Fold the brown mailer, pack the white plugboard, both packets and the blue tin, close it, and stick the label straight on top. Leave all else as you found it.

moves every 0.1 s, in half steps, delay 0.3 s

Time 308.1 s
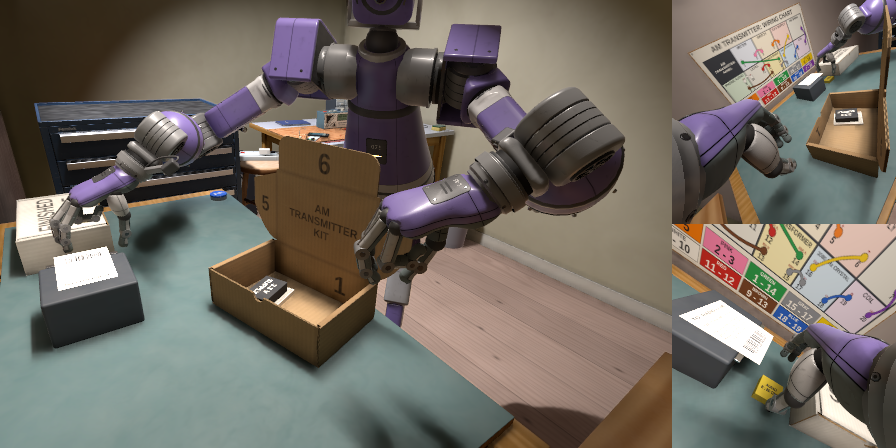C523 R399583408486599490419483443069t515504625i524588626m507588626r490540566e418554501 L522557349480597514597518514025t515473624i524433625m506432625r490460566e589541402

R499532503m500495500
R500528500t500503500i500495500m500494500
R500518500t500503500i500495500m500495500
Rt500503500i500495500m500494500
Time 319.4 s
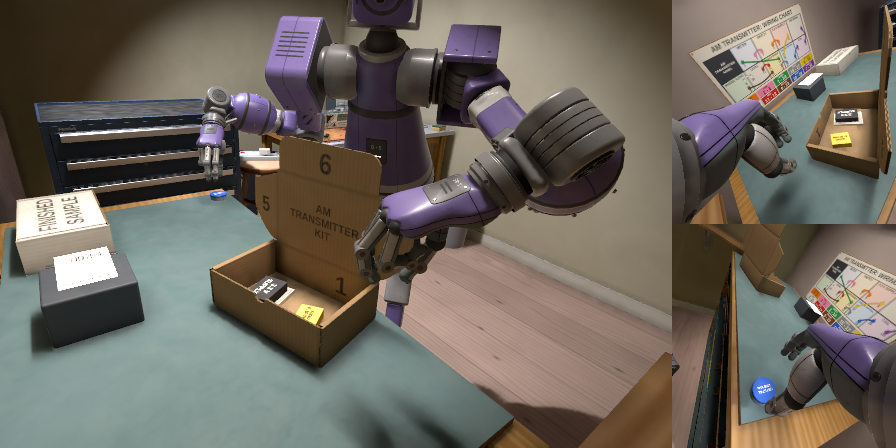C523 R423584513501599483506483402075t515502624i524592625m507592625r490540566e485558566 L522557349480597514597518514025t515473624i524433625m506432625r490460566e589541402

R500532500t500505500i500495500m500495500
R500526500t500505500i500495500m500495500
R500516500t500505500i500495500m500495500
R500506500t500504500i500495500m500495500
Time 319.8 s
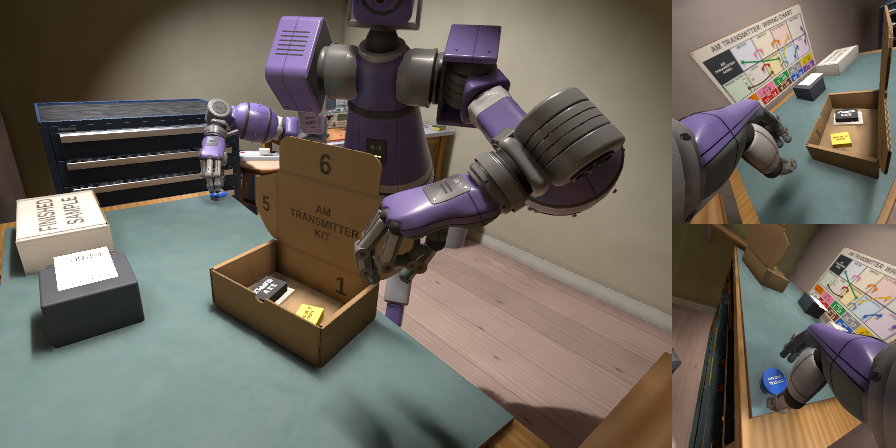C523 R424592514501599483506483402062t515509624i524586625m507586625r490540566e487561564 L522557349480597514597518514025t515473624i524433625m506432625r490460566e589541402

Rt500504500i500495500m500495500
Rt500504500i500495500m500495500
Rt500504500i500495500m500495500
Rt500504500i500495500m500495500
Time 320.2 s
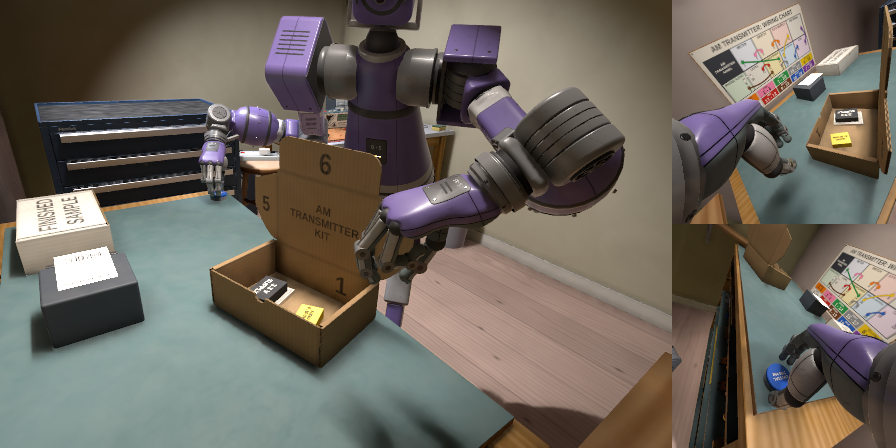C523 R424595514501599483506483402050t515514624i524579625m507580626r490540566e488561563 L522557349480597514597518514025t515473624i524433625m506432625r490460566e589541402

Rt500504500i500495500m500494500
Rt500504500i500495500m500495500
Rt500504500i500495500m500494500
R500498500t500499500i500494500m500500499
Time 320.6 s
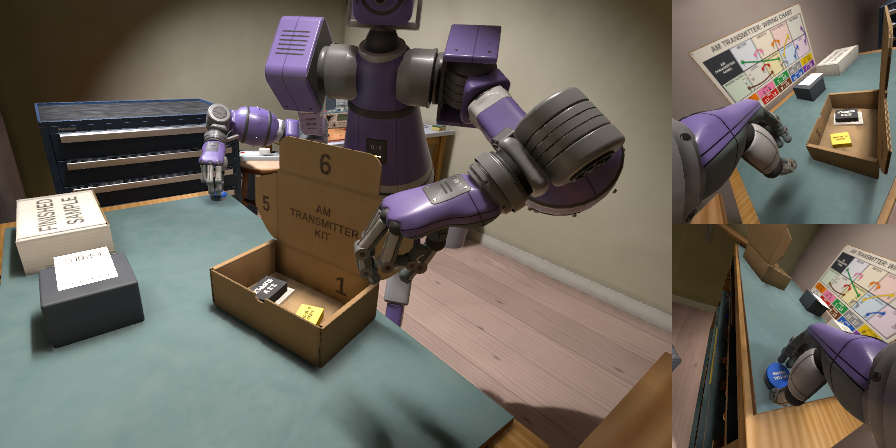C523 R424595514501599483506483402041t515518624i524574625m507574626r490540566e488561563 L522557349480597514597518514025t515473624i524433625m506432625r490460566e589541402

R500488500i500494500m500500499
R500474500i500494500
R500454500t500505499i500499499m500497499r500500499
R500444500t500510499i499498499m500494499r500500498
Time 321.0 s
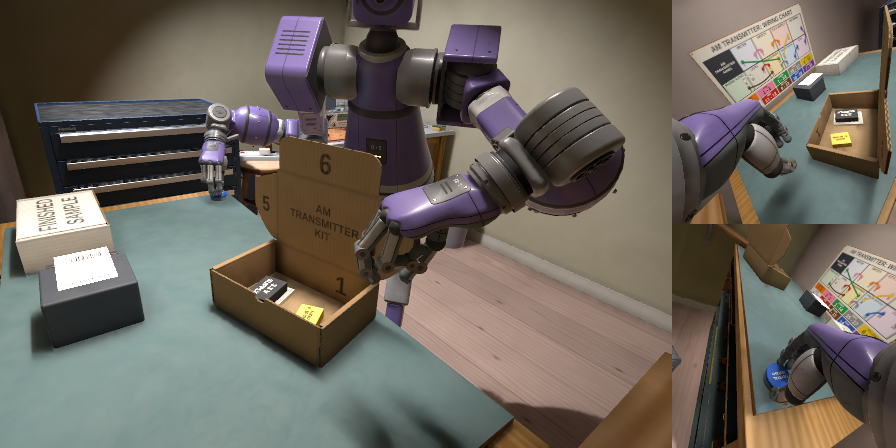C523 R424594514501599483506483402036t515518624i524567626m507572625r490540566e488561564 L522557349480597514597518514025t515473624i524433625m506432625r490460566e589541402

R500460500t500502500i500497500m500499500r501500500
R500484500t500503501m500497501r500500501
Rt500503501i500497501m500497501r500500501
Ri500495500
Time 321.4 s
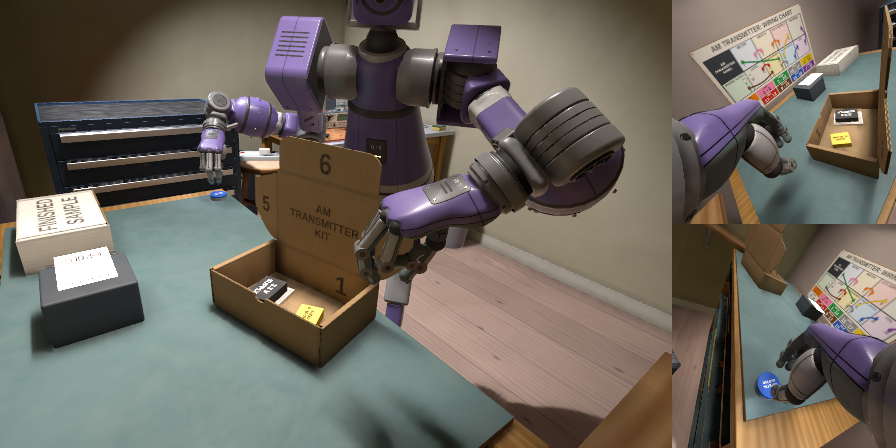C523 R424584514501599483506483402026t515525624i523564625m507568624r490540565e486558566 L522557349480597514597518514025t515473624i524433625m506432625r490460566e589541402

Rt500506500i500494500m500495500
Rt500506500i500494500m500495500
Rt500506500i500494500m500495500
Rt500506500i500494500m500495500
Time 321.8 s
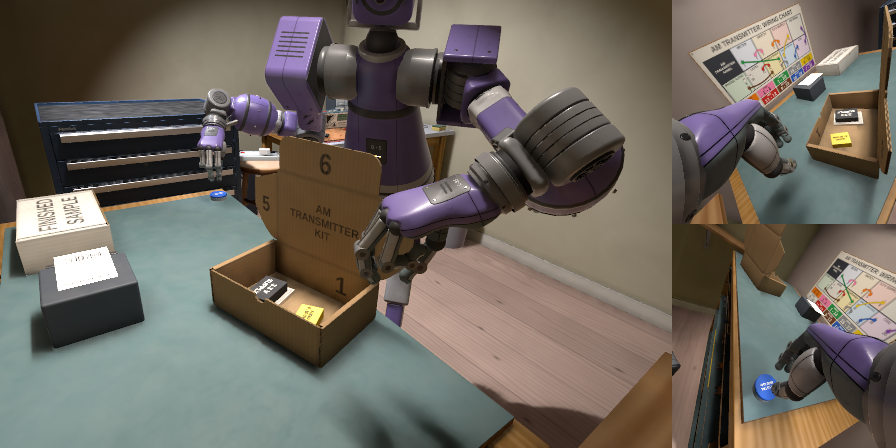C523 R424584514501599483506483402018t515528625i524558626m507565625r490540566e486557566 L522557349480597514597518514025t515473624i524433625m506432625r490460566e589541402

Rt500506500m500495500
Rt500506500m500495500
Ri500500499m500497500
R500502500t500495500i500511501m500505500
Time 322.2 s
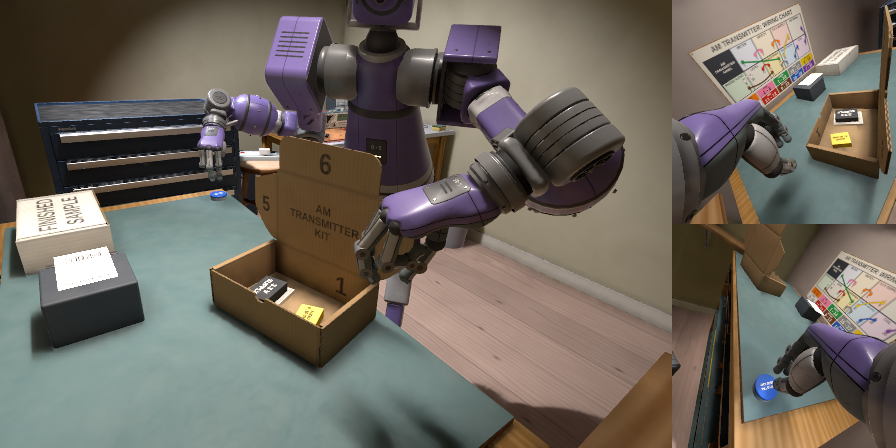C523 R424584514501599483506483402005t515535625i524552626m507558625r490540566e486557566 L522557349480597514597518514025t515473624i524433625m506432625r490460566e589541402

R500506500503500501500t500488500i501516501m500512500
R500508500t500483500i501521500m500517500
R502508499504500500500t500482499i500520498m500518500
R501508497504500500500t500481500i500521499m500518500
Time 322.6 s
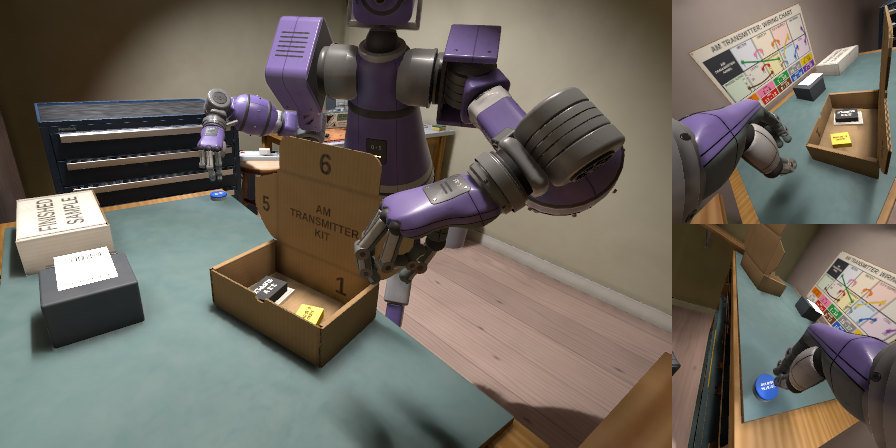C523 R424584514501599483506483402005t515536625i523553626m507558625r490540566e486558566 L522557349480597514597518514025t515473624i524433625m506432625r490460566e589541402

R501508497t500481500i500520500m500518500
R499508498504500502500t500485500i500516500m500514500
R500508500506500501500
R500508500
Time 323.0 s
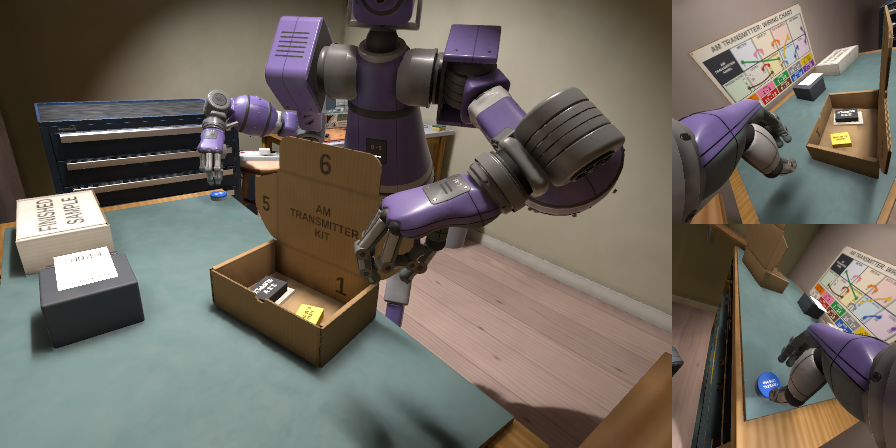C523 R424586514501599486506486401051t515514625i524580626m507581626r490540566e486557566 L522557349480597514597518514025t515473624i524433625m506432625r490460566e589541402

R501508497504500500500
R501508497
R501508497504500500500
R500508500506500501500
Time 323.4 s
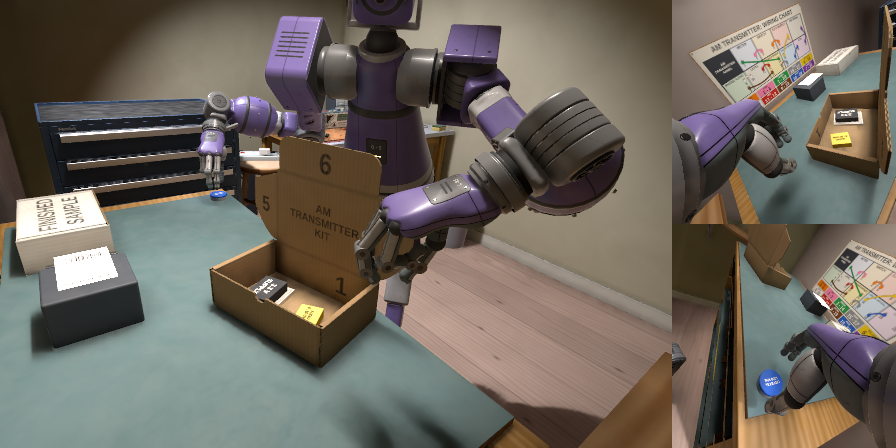C523 R424588514501599489506489401075t515502625i524592626m507592626r490540566e485558566 L522557349480597514597518514025t515473624i524433625m506432625r490460566e589541402

R500508500
hold
hold
hold
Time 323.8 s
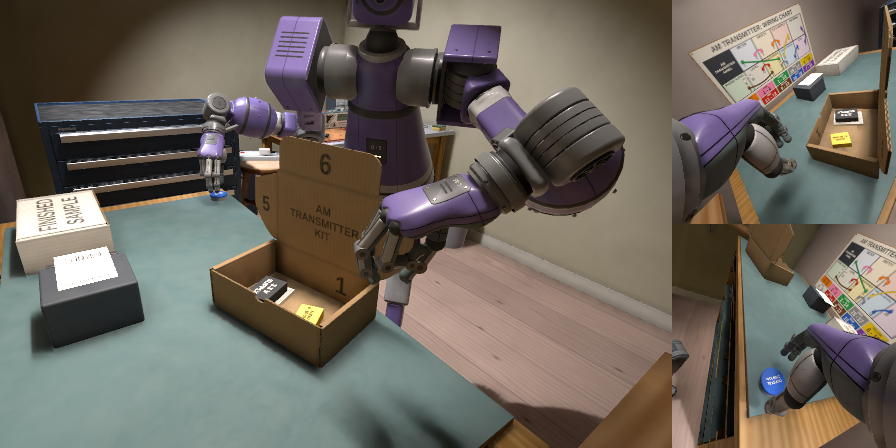C523 R424589513500600492506492400075t515502625i524592626m507592626r490540566e485558566 L522557349480597514597518514025t515473624i524433625m506432625r490460566e589541402

R500516500502500499500t500503500i500499500m500497500
R500530500t500505500i500498500m500495500
R500532500
R501522502t500504500i500497500m500495500
